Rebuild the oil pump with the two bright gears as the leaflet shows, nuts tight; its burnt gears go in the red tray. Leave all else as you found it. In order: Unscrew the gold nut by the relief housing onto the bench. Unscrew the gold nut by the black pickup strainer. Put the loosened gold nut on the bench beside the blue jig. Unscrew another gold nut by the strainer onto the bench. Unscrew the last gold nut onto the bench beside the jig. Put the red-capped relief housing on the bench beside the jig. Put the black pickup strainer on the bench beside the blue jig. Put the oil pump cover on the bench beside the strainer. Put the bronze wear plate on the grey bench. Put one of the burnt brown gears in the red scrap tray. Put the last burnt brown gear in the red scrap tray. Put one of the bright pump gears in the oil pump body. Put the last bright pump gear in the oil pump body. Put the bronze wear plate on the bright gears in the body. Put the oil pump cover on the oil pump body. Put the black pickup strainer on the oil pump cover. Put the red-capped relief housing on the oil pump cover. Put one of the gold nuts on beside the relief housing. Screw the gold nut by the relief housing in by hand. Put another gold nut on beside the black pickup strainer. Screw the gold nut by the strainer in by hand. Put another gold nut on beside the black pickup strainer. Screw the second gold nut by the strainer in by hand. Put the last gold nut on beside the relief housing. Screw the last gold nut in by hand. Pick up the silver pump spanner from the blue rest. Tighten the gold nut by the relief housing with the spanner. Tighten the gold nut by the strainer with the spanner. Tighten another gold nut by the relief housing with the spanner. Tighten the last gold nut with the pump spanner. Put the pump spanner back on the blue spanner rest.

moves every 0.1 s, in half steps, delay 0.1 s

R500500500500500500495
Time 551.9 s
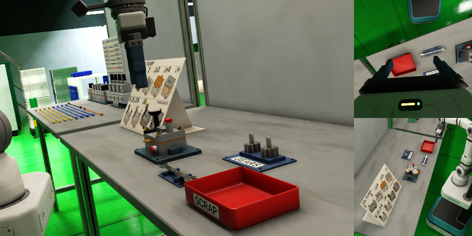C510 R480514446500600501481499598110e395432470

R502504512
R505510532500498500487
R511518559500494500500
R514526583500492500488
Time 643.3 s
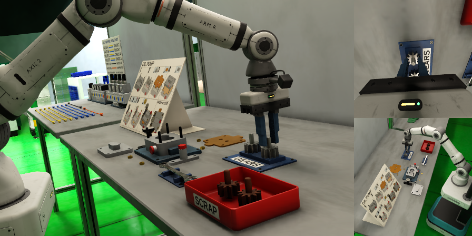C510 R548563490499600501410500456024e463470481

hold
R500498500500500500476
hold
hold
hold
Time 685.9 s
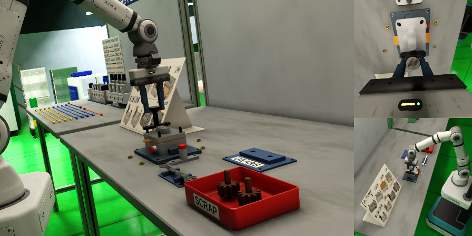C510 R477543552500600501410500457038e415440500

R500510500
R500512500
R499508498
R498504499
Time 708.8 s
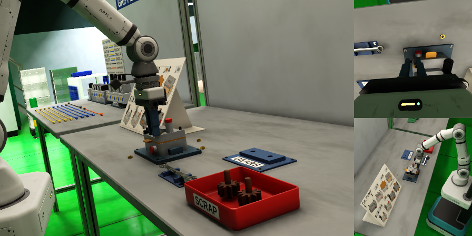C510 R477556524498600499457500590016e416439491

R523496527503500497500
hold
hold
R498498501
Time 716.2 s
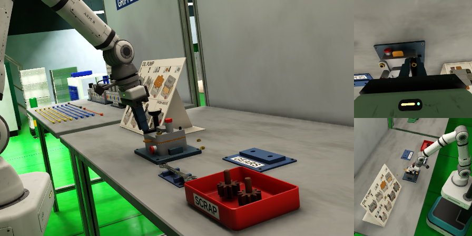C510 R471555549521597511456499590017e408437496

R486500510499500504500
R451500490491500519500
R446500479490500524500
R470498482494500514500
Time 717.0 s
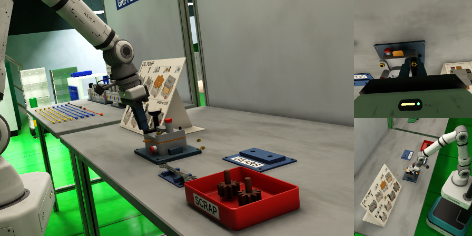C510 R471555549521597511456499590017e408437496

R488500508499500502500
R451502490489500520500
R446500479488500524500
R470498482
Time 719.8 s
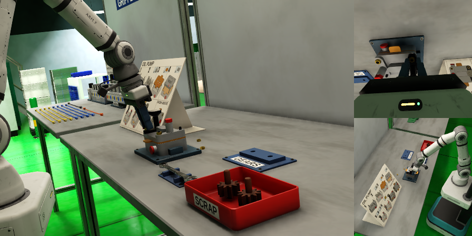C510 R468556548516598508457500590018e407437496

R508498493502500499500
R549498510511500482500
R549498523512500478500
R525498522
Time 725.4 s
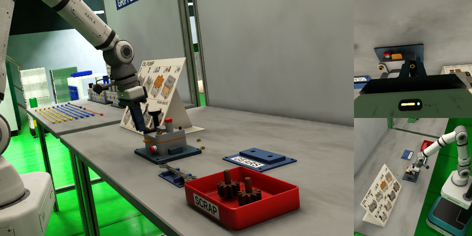C510 R465555546512599506457500590017e407437495

R530502516502500499503
R521500523506500486500
R520494517513502473500
R502496506509500481500
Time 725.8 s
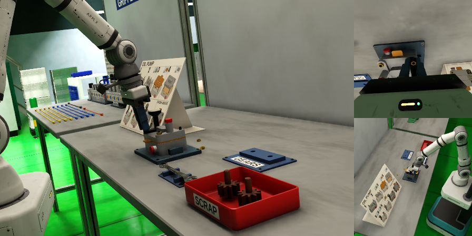C510 R470556548518598509457499590020e407437495

R497496503503500491500
hold
hold
hold
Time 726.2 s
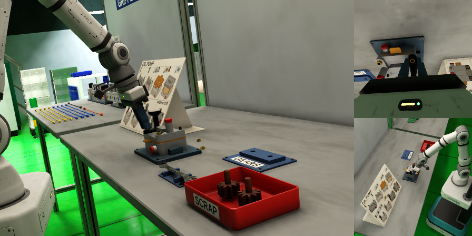C510 R470555549524596512457499590020e406436495

R499500498
hold
hold
hold
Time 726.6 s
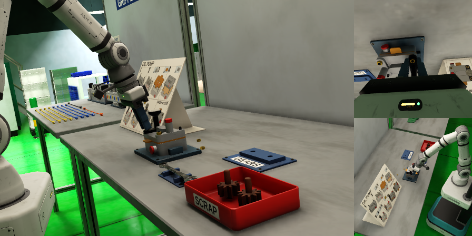C510 R470555549525596512457499590020e406436495

R500480500
R500454500
R502428501
R505414503
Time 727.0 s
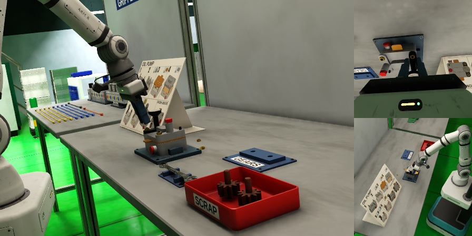C510 R470546549525596512457499590020e402435491

R514426506499500502500
R524450512497500505500
R541482519497500509500
R553510524495500510500
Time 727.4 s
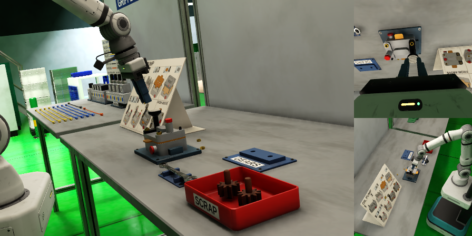C510 R475535551521597511457499590020e402435490

R565536529493500512500
R571552535493500512500
R575560536494500514500
R575562534494498514500
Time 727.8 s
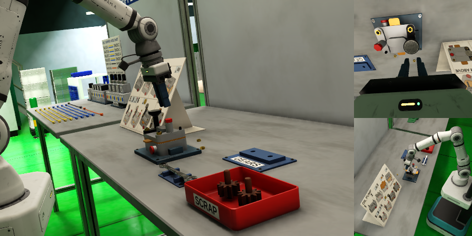C510 R490544559511599506457499590020e420443503

R572562533493498512500
R570564531495500512500
R559570529495500510500
R546574522496500507500
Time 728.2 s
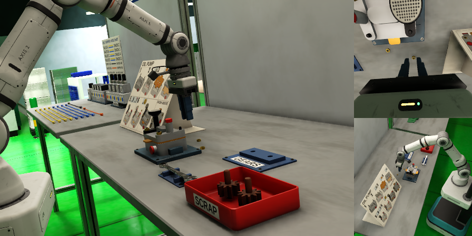C510 R504558566501600501456499590020e438458515

R524564512
R509548503500500500500
R502524501
R501510502
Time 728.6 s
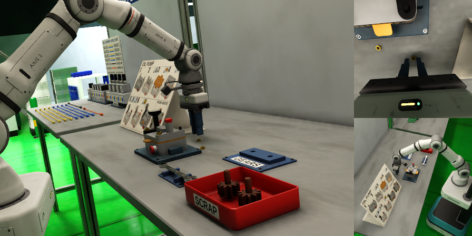C510 R508569567499600500456500590020e444465519

R500500500
hold
hold
hold
R500514500501502502500
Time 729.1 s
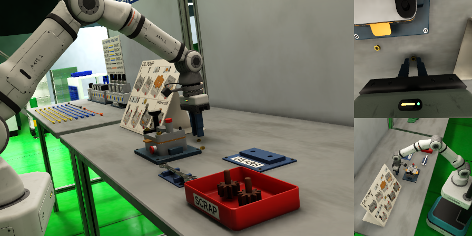C510 R508569567500600500456500590020e444465519

R501526502
R501526502500502500500
R500514500
hold
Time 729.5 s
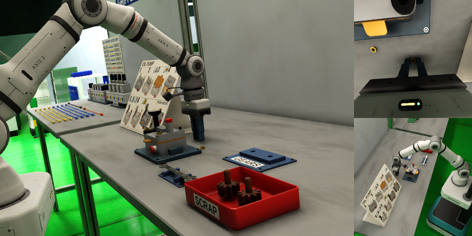C510 R508574568499600500457499590020e445467520

hold
R500500500500500500503
R500500500500500500503
hold
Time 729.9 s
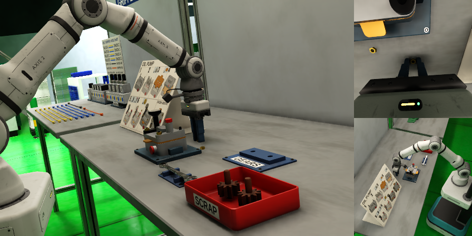C510 R508574568499600500457499590023e445467520

hold
hold
hold
R500500500500500500477
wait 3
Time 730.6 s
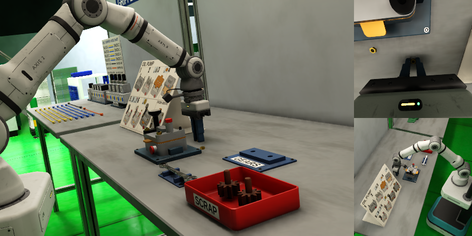C510 R508574568499600500457499590012e445467520

hold
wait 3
R498480499
R493456498500502500500
R481438491500504500500
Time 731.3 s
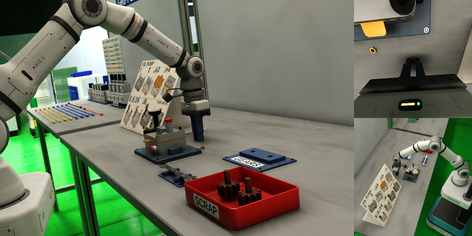C510 R508571568499600500457499590012e444465519

R468434484500508500500
R451438475500512500500
R436446469500516500500
R427452465499518502500
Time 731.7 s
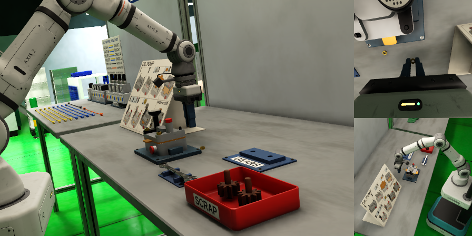C510 R500558563500600501464499593012e434454512

R427458465499518502500
R444478473498514501500
R463496482500508500500
R483506492501504502500
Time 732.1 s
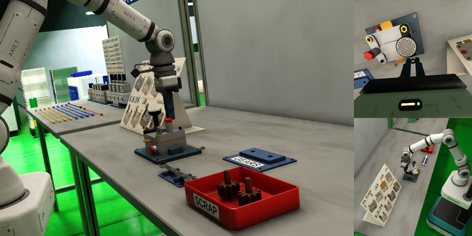C510 R486551557500600500475500597012e424446506

R493504498
hold
hold
hold
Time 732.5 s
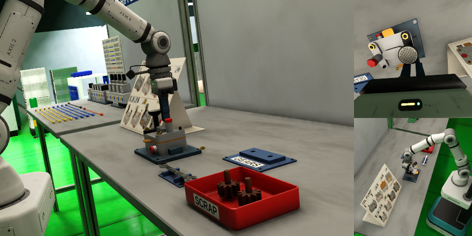C510 R485552556499600501476499597012e424446506

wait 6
R499500498
R499502498
R499504498
R500508500
R500510500
R500508500
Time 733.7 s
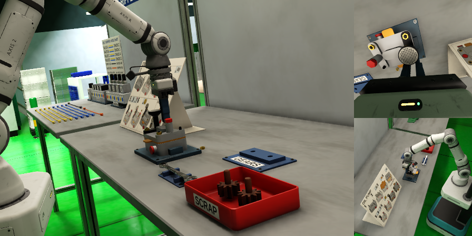C510 R485553556499600501476499597012e425446506

R500504500
hold
hold
hold
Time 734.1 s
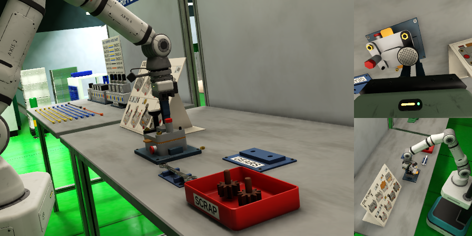C510 R485554556499600501476499597012e425446507

R499500498500500500510
R499500498500500500505
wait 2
R500500500500494500500
R500500500500484500500
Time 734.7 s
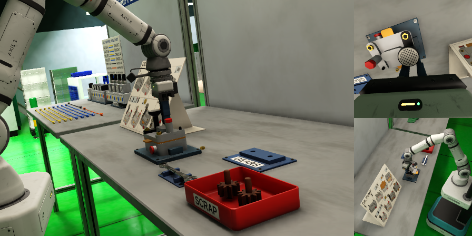C510 R485554556499600501475499597017e425446507

R500500500500476500500
R500500500500472500500
R508500506496478507500
R524502516489490520500
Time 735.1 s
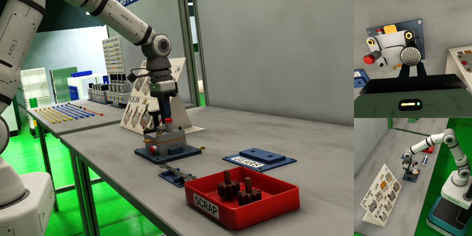C510 R485554556498600500459499591017e426447508

R510504514486498529500
R469504493485500534500
R451498477489500526500
R470498478494500514500
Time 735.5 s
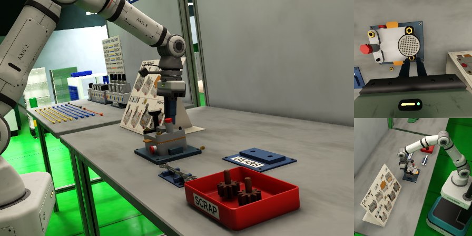C510 R484555556478597490457499590017e433453512

R514500492501500498500
R551502510509500481500
R552500520512500476500
R528498519
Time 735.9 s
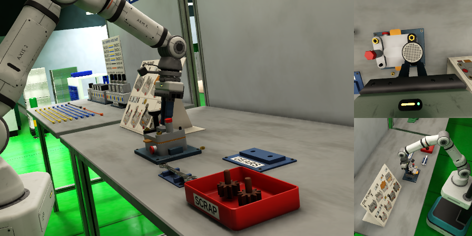C510 R487555557483598493456499590018e433453511

R490498507498500501500
R452500491491500517500
R449500477488500522500
R472498477
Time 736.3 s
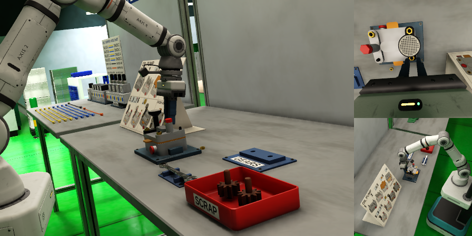C510 R484555556478597490456499590017e433453512

R512498492501500498500
R549500510511502480500
R554502521512502476500
R530500518
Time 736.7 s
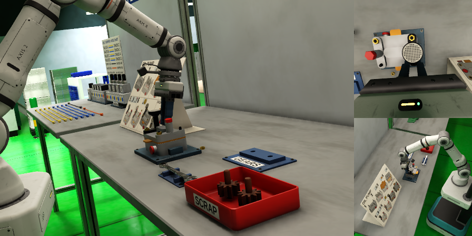C510 R487555557483598493457499590018e433453511

R488498508497500503500
R450498492491498519500
R449498477490500522500
R470498478494500514500
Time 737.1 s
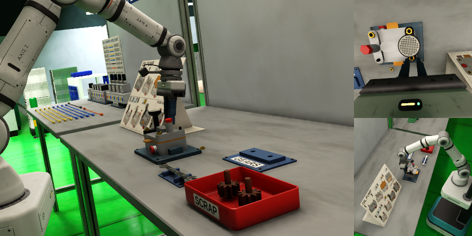C510 R484555556478597490457499590017e433453512

R512500490501500498500
R551502510511500480500
R554502521512500476500
R531500520
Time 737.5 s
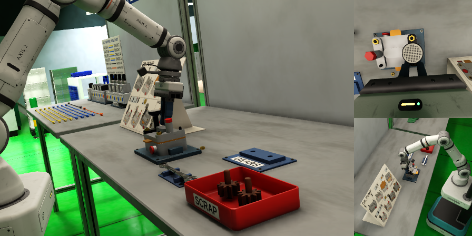C510 R487555556483598493457499590017e433453511

R488500508497500503500
R449498490489500520500
R449498477490500522500
R473498479
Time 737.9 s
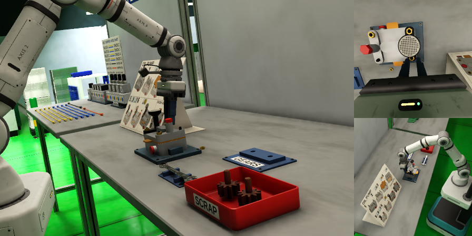C510 R484555556478597490457499590017e433453512

R512498490501500498500
R551502510509500481500
R557502516510500476500
R535500506506502486500
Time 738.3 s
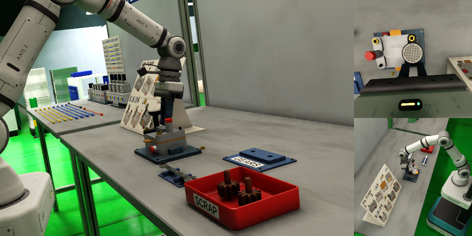C510 R487555557483598493456499590018e433453511

hold
hold
hold
R496500507
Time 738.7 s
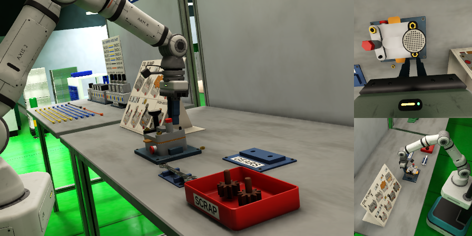C510 R490555557487599495457499590017e433453511

R488500514499500502500
R463498501494500514500
R445496483488500524500
R459496475491500519500
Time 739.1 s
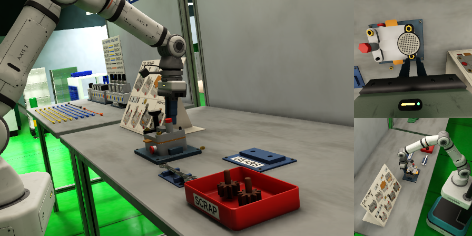C510 R485555557480598491457499590018e433453512

R491498484497498505500
R532502501507500488500
R555504517512500476500
R544502520509500481500
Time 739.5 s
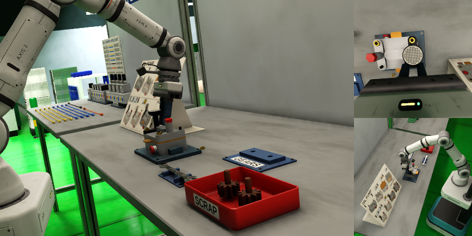C510 R485555556481598492457499590018e433453511

R513500515502500493500
R470498498493500512500
R445496483488500524500
R458496477491500519500
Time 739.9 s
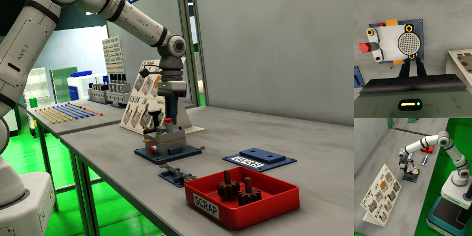C510 R485555557480598491457499590018e433453512

R489498483497500505500
R531502499505500488500
R558504518512500476500
R543502527509500481500
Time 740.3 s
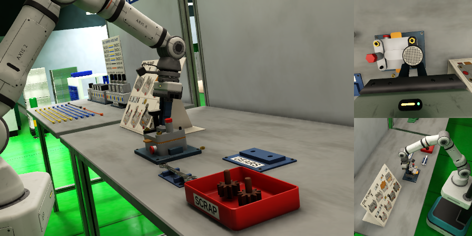C510 R485555556481598491456499590018e433453511

R512500526
R483500507
R475498485
R481498472
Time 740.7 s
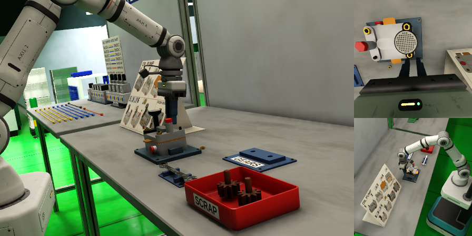C510 R488555559487599495456499590017e431452511

R489498478
R517500495
R533500505
R524500516
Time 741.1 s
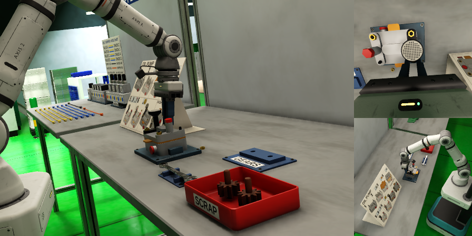C510 R487555557486599495456499590018e433452511

R501500523
R477500507499500498500
R472498483
R481498470
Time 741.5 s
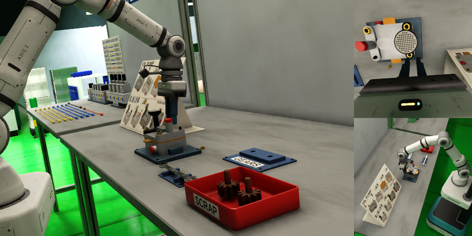C510 R488555559488599495456499590016e431452511

R485500469
R512500492
R533502505
R525500515
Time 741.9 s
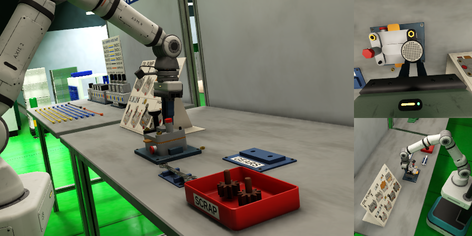C510 R487555557487599495457499590018e432452511

R501500523
R478498509
R470498484498500501503
R477498473492500515500
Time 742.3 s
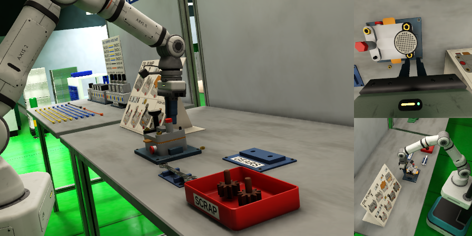C510 R488555559488599495456499590016e431452511

R476498476488500529500
R487498491490502522500
R501500498495502510500
hold
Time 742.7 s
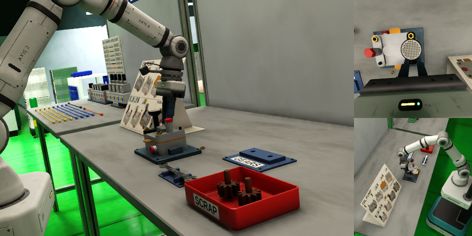C510 R485555556475596489457499590020e435455513

hold
hold
hold
hold
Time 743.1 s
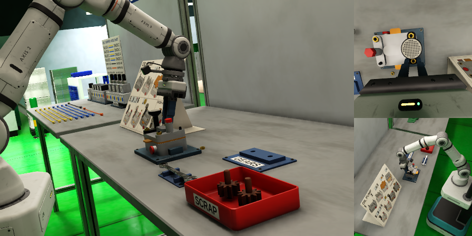C510 R485555556474596488457499590020e435455513

R503486497
R512474492501500496500
R535482477505500488500
R559504461509498481500
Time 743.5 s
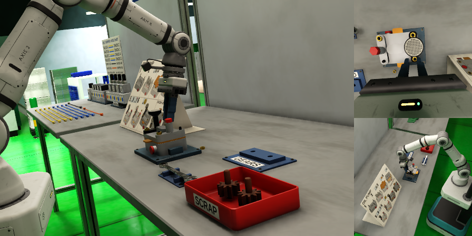C510 R488551554478597490457500590020e435454511

R579524451512498478500
R583536450512500476500
R570550456510500478500
R554560465508498483503
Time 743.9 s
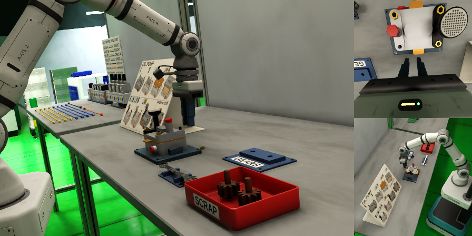C510 R505559544494600498456499590020e439454505

R532558480505498488500
R514548492
R501528498
R500510500
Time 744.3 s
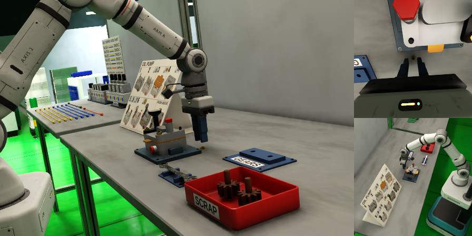C510 R509569541499600500456499590023e443457505

hold
R500500500
hold
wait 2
R500502500500508500500
